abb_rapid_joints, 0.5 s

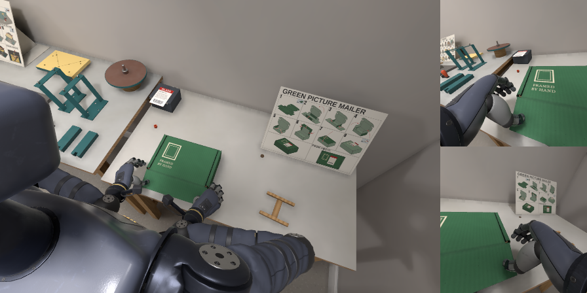R joints 31 38 -104 125 -34 -102 139, 343 -109 82, 47 24 -85, 78 -57 27, 53, tips 16 14 125, 21 82 125, 4 82 125, -13 82 122, -28 84 109. L joints 27 44 -101 127 -36 -99 139, 339 146 83, 48 -22 -85, -75 -60 -27, 57, tips 15 -11 125, 21 -84 126, 4 -84 125, -13 -85 122, -28 -86 109. Torso joints 809. Base. Camera 81 -221 885, 51 13 -85, 32 -95 4
T_ROB_R: MoveAbsJ [31.1,37.5,-104.4,124.8,-33.7,-102.2,138.6], vmax, fine, tool0;
T_ROB_R: g_MoveTo 53.0;
T_ROB_R: Set_thumb [15.6,13.9,124.6];
T_ROB_R: Set_index [21.1,81.8,125.2];
T_ROB_R: Set_middle [3.8,82.1,124.9];
T_ROB_R: Set_ring [-12.9,82.2,122.0];
T_ROB_R: Set_little [-27.8,84.0,109.0];
T_ROB_L: MoveAbsJ [26.9,43.9,-100.7,127.0,-36.3,-99.5,139.1], vmax, fine, tool0;
T_ROB_L: g_MoveTo 57.5;
T_ROB_L: Set_thumb [15.5,-11.5,124.8];
T_ROB_L: Set_index [20.6,-83.6,125.6];
T_ROB_L: Set_middle [4.3,-84.3,124.9];
T_ROB_L: Set_ring [-12.7,-85.0,121.9];
T_ROB_L: Set_little [-27.9,-86.0,109.2];
Set_torso [809.5];
Set_base [0.0,0.0,0.0];

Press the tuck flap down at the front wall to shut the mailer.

T_ROB_R: MoveAbsJ [36.8,43.6,-113.3,123.7,-46.9,-87.1,133.9], vmax, fine, tool0;
T_ROB_R: g_MoveTo 52.4;
T_ROB_R: Set_thumb [14.4,15.1,124.6];
T_ROB_R: Set_index [21.0,81.4,125.2];
T_ROB_R: Set_middle [3.8,82.3,124.9];
T_ROB_R: Set_ring [-13.0,82.4,122.0];
T_ROB_R: Set_little [-27.9,84.1,109.0];
T_ROB_L: MoveAbsJ [31.6,50.0,-108.5,125.1,-50.1,-84.3,134.2], vmax, fine, tool0;
T_ROB_L: g_MoveTo 56.9;
T_ROB_L: Set_thumb [13.7,-11.5,124.8];
T_ROB_L: Set_index [20.7,-83.4,125.6];
T_ROB_L: Set_middle [4.3,-84.4,124.9];
T_ROB_L: Set_ring [-12.7,-84.9,121.9];
